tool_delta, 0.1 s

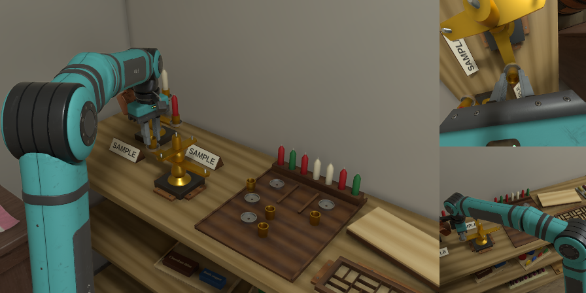R -205 661 1169, 0 100 0, -69 0 -73, 25. Camera 782, -1 51 86, 100 2 0

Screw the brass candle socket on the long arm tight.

R500500500500500568475
